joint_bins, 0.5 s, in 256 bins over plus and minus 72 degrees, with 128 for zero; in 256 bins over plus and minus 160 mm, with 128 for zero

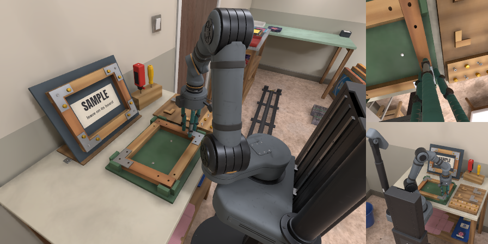R joints -48 98 16 120 -13 50 -93, 359 -110 38, 0 0 -100, 50 -87 0, 38. Torso joints 699. Base. Camera 124 487 582, 32 -72 -62, -89 -46 7

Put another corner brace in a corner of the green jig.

130 126 125 125 126 135 125 88 128 128 128 128
